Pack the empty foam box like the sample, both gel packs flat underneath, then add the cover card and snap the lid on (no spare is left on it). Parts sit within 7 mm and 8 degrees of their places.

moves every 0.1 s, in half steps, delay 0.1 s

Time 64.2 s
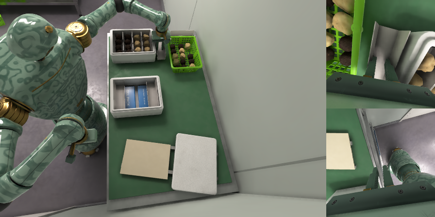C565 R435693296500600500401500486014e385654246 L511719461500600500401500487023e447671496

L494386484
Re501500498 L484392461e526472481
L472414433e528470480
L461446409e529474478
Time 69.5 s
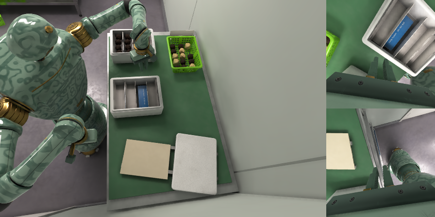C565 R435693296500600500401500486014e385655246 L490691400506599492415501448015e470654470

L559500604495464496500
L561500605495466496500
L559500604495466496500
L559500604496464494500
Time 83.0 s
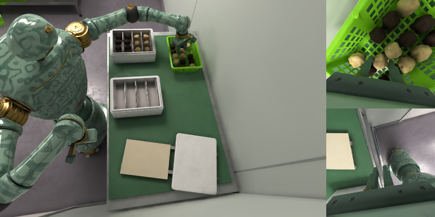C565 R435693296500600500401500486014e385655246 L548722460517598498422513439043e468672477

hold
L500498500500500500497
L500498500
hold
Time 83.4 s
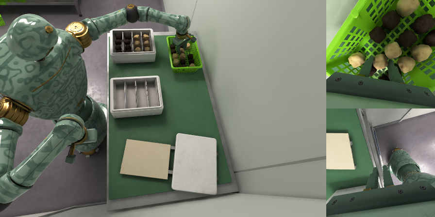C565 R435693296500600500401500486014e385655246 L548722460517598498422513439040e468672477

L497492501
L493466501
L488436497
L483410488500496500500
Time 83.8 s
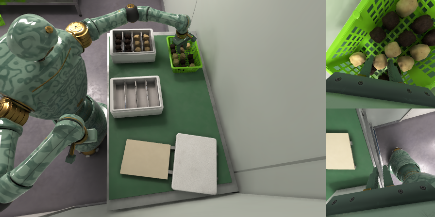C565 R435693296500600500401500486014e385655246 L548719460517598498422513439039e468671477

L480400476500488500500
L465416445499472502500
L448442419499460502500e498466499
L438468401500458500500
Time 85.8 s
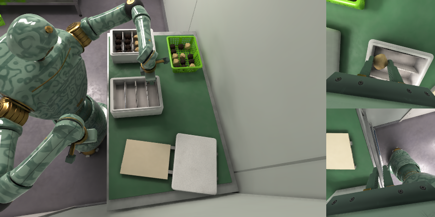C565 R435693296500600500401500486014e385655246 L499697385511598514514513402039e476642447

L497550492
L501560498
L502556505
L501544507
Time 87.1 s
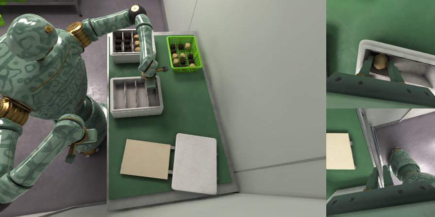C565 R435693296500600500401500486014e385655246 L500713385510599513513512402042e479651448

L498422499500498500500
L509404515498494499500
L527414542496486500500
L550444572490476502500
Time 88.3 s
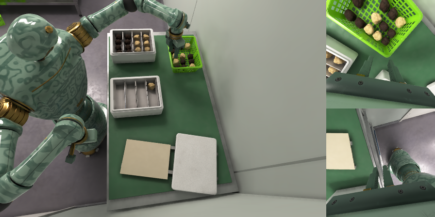C565 R435693296500600500401500486014e385655246 L530690428506600498554495416042e469649469

L569516597489472495500
L564542589489472495500
L549560567493478497500
L526564535497486497500
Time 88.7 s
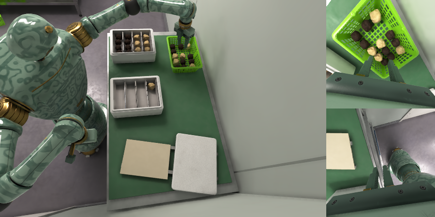C565 R435693296500600500401500486014e385655246 L545696448508599491570488430042e470654470

L510548511
L502522501
L500504500
hold
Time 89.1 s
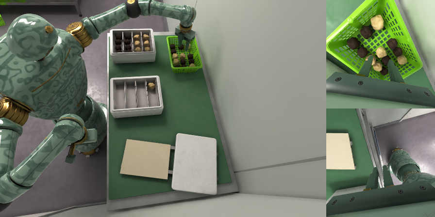C565 R435693296500600500401500486014e385655246 L547705451510599491572486432042e471659471

hold
L501524498500498500509
L504550495
L506562496
L507560494
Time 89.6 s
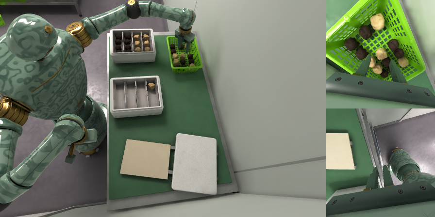C565 R435693296500600500401500486014e385655246 L547710451510599491573487433051e471661471

L504546495
L502530496
L500514500498500499500
L500504500
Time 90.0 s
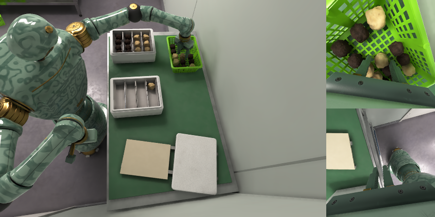C565 R435693296500600500401500486014e385655246 L549721450510599491573487433051e472665470

hold
hold
L500498500500500500497
hold
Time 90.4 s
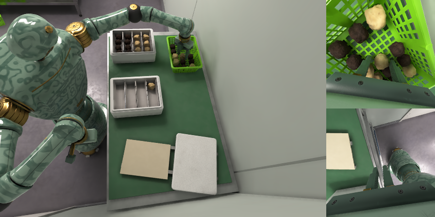C565 R435693296500600500401500486014e385655246 L549722450510599490573486433051e472666470

L497498501500500500497
hold
L499498502500500500497
hold
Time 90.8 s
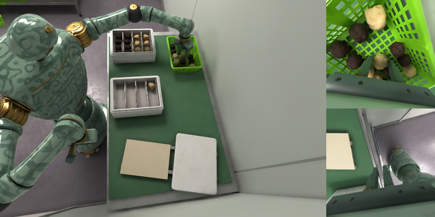C565 R435693296500600500401500486014e385655246 L549721450510599490573486433045e472666470

L498500499500500500497
hold
L497494501
L497468503
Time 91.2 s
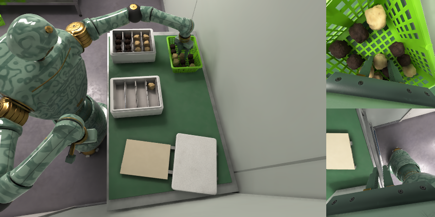C565 R435693296500600500401500486014e385655246 L549721450510599490573486433040e472666470

L495436502
L489410491500504500500e494458498
L483400475500508500500
L470416443500516500500
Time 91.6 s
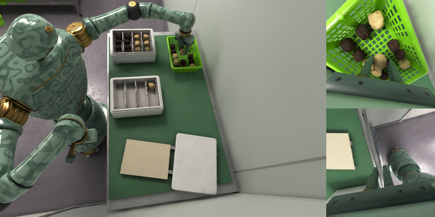C565 R435693296500600500401500486014e385655246 L548710450510599490572486432040e471660470

L458442412500524500500
L449468395502524501500
L446486389500524500500
L445494387499522502500
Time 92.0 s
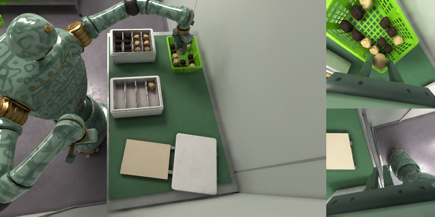C565 R435693296500600500401500486014e385654246 L540696433509599490562486422040e470654470

L445496387499522502500
L445496385499522502500
Re500500500 L445496387497524501500e516480459
L445496387497524501500
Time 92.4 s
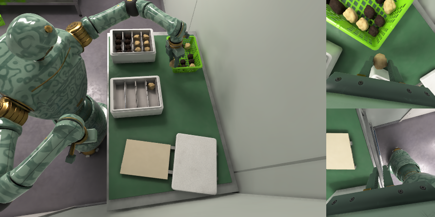C565 R435693296500600500401500486014e385654246 L528695409507599489548487413040e473652465

L445494387500524500500
L445494387500524500500
L444494388497524501500
L444498388497528501500
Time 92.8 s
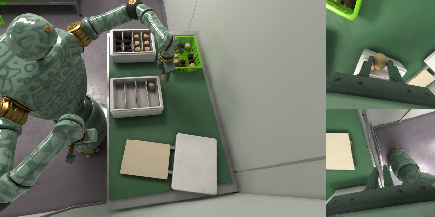C565 R435693296500600500401500486014e385654246 L518694387505599488534487407040e476648453

L448502394500530500500
L458512416500520500500
L470518443498508499500
L486512472
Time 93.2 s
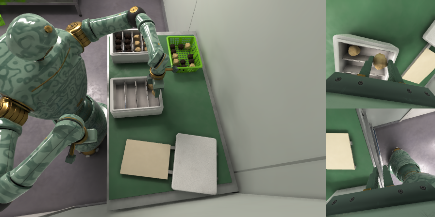C565 R435693296500600500401500486014e385654246 L505695362502599487513487402040e479646437

hold
hold
hold
L500524504
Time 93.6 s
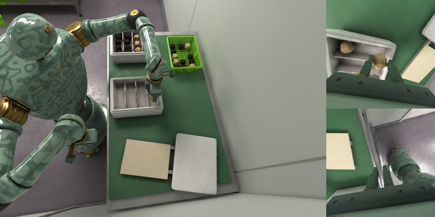C565 R435693296500600500401500486014e385654246 L504697358502599486513486402040e480647435

L500550509499502502500
L500560504
L502556496500500500500
L499544493
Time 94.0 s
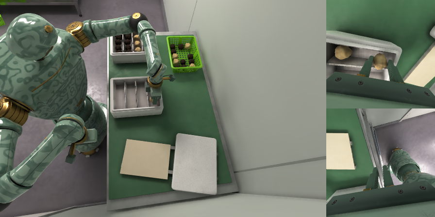C565 R435693296500600500401500486014e385654246 L504707359501599486512486402040e481652436

L497530497
L498514499
L500504500
hold
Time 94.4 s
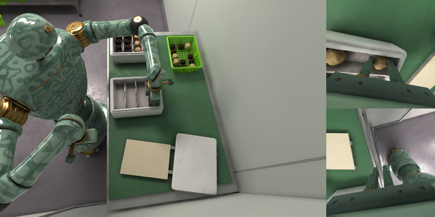C565 R435693296500600500401500486014e385654246 L504713358501599486512486402040e482656435

hold
L497498501500500500503
hold
L499494502
L500470504
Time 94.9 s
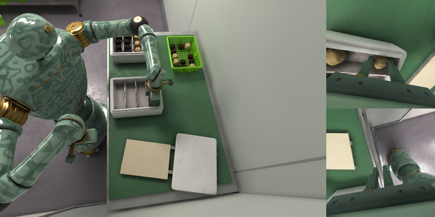C565 R435693296500600500401500486014e385654246 L504713358501599486512486402043e482656435

L501446513
L508440536501496498500
L522448560504492500500
L535470585512476498500
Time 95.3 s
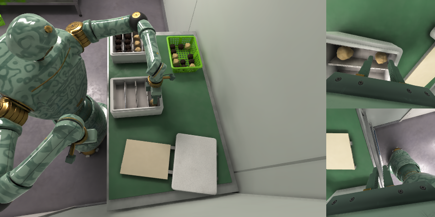C565 R435693296500600500401500486014e385654246 L504706360502599486512486402043e481651438

L545490602519462495500
L548498610521460496500
L547500612519462497500
L545502611517464496500
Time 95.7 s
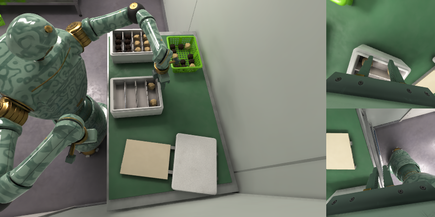C565 R435693296500600500401500486014e385654246 L514700382506600498535496406043e478647448

L547502612519466497500
L546502609518468499500
L546500609517466501500
L545500611518466503500
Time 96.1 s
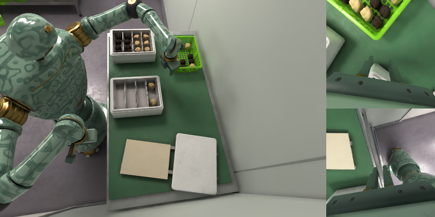C565 R435693296500600500401500486014e385654246 L524701406506599512558506419043e475647456

L544502610518466503500
L543506608518464503500
L540508604520462504500
L530516583514474502500e509526493
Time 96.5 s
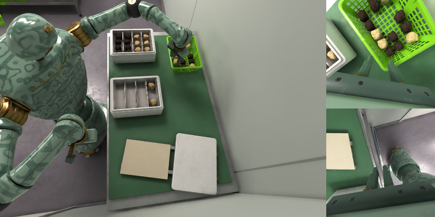C565 R435693296500600500401500486014e385654246 L534701430498597525577517438043e475648457

L517522555506488501500
L507516529
L502502510503500499500
L498498499
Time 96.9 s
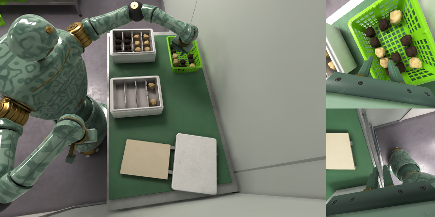C565 R436693296500600500401500486014e385655246 L538705443493595530583522450043e476652457

hold
L499504502500500500506
L498524510
L497546518
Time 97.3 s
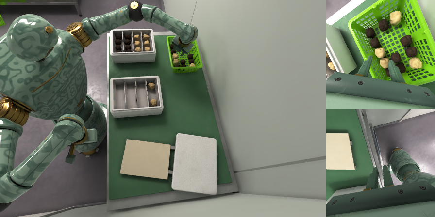C565 R435693296500600500401500486014e385655246 L538705443493595531583523450049e476652457

L495560522
L496560520
L495548515
L495532511
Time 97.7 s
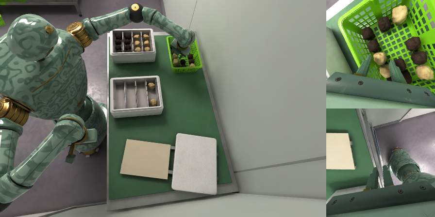C565 R435693296500600500401500486014e385655246 L538717447493595531583523450049e476658461

L498514506
hold
hold
L498498499500500500497
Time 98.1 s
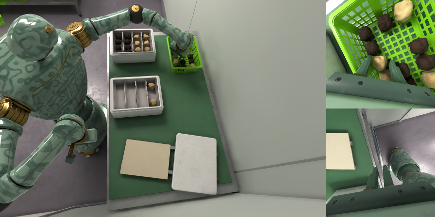C565 R435693296500600500401500486014e385655246 L537721449493595531583523450049e476660462

L497498501500500500496
hold
L500500500498500499497
hold
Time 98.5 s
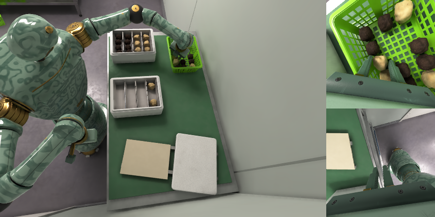C565 R435693296500600500401500486014e385655246 L537721449493595531583523450045e476660462

L499498502500500500497
L499498502
hold
L499494497
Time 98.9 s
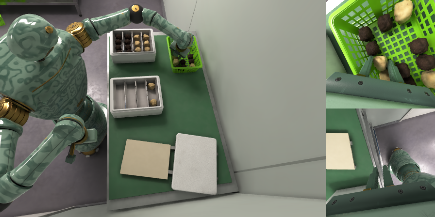C565 R435693296500600500401500486014e385655246 L537721449493595531583522449041e476660462

L500470489
L502440481500502500500
L498414480500506500500
L490400478500510500500
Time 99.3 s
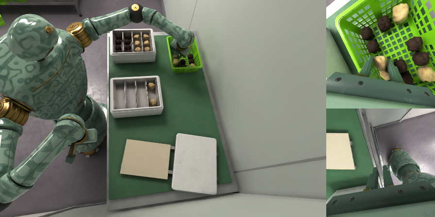C565 R435693296500600500401500486014e385655246 L538715447493595531583522449040e476657461

L471406461500518500500
L451424442500528500500
L435454424500532500500
L424482415500532500500
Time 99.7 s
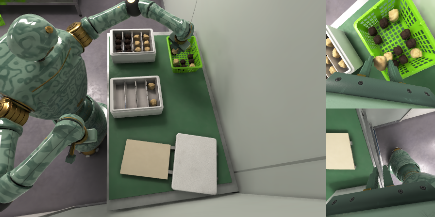C565 R435693296500600500401500486014e385655246 L532696438498595531575522438040e473647461

L422496409502532501500
L420500409501532503500
L419502406499532502500
L419500406497532501500
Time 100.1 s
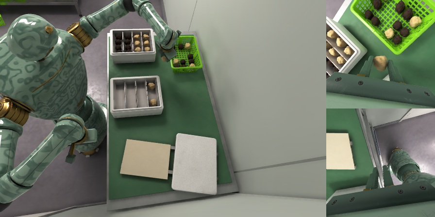C565 R435693296500600500401500486014e385655246 L516693419506595532558522422040e471642461

L421500407499534502500
L421502407499536502500
L421504407499542502500e513490449
L423506410499544502500
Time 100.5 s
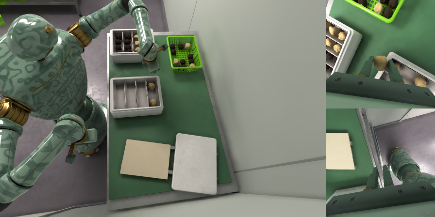C565 R435693296500600500401500486014e385655246 L499693399514595529536522410040e472637453

L441516431499530502500
L459524454497514501500
L479520478
L492506494
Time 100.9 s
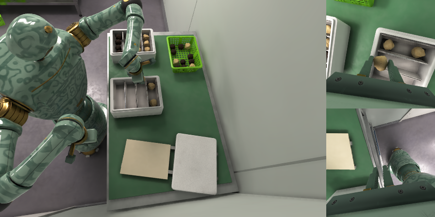C565 R435693296500600500401500486014e385655246 L486696384520595525515523404040e474636442

hold
hold
L495524491
L491550485
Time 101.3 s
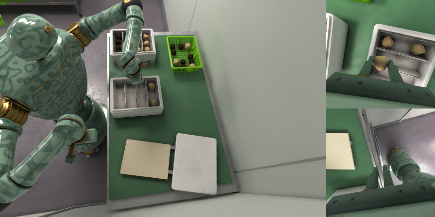C565 R435693296500600500401500486014e385655246 L486697384520595525515522404040e474636442

L498560495
L506556507
L506544511e515540506
L504530511e510528507
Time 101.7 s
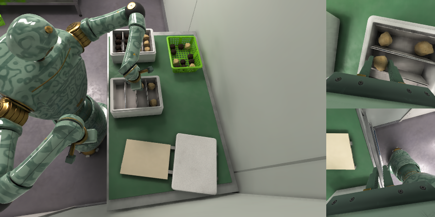C565 R435693296500600500401500486014e385655246 L485709382520595525515522404040e477642440

L502514505
hold
hold
L499500502502500501503
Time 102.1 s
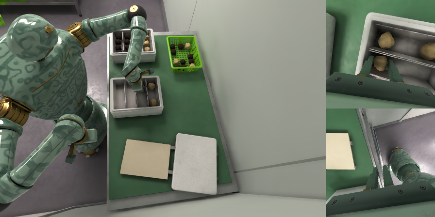C565 R435693296500600500401500486014e385655246 L486713384520595524515522404040e479646441

L500500500
L495482496
L488452488
L500438500497504501500
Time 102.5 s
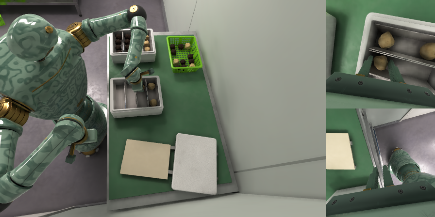C565 R435693296500600500401500486014e385655246 L486712383519595525515523404043e478645440

L528444530495510502500
L556462561490520502500
L572484579485530504500
L578496586485534504500
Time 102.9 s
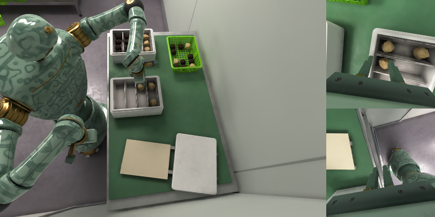C565 R435693296500600500401500486014e385655246 L491701389520596520506519402043e475642450

L579500589485532504500
L579500589485532504500
L578502591487530505500
L578502591489530506500
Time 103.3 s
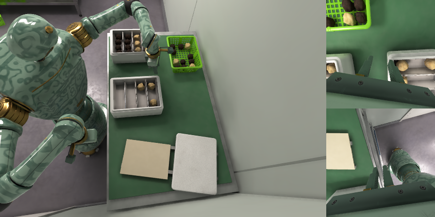C565 R435693296500600500401500486014e385655246 L509701407518598503481506402043e470656472

L579500589489530506500
L577502588488534508500
L576504587486538511500
L566512574489532510500
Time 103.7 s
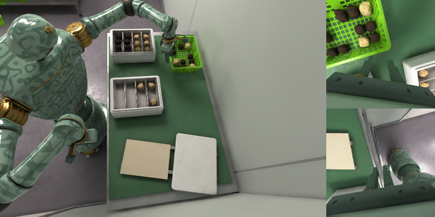C565 R435693296500600500401500486014e385655246 L526701427510599490459495409043e466663478

L550522555494518504500
L530520532498508499500
hold
L503500499
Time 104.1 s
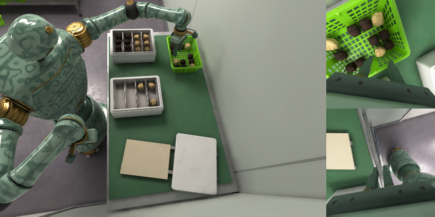C565 R435693296500600500401500486014e385655246 L536704440503598483446487417043e469665475

hold
hold
hold
hold
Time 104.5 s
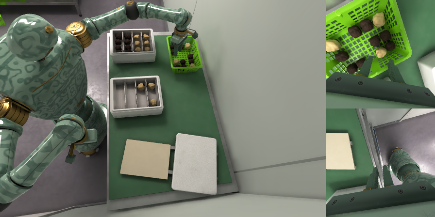C565 R435693296500600500401500486014e385655246 L537705440503598483445488417043e469665475

L499498497
hold
hold
hold
L499524497500500500506
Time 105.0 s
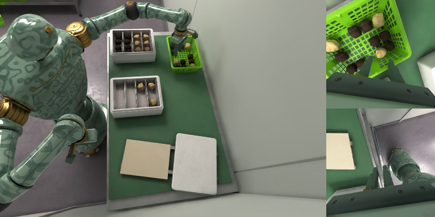C565 R435693296500600500401500486014e385655246 L537705440504598483445488417043e469665475

L499550493500498500500
L501562492
L502560490
L500546491
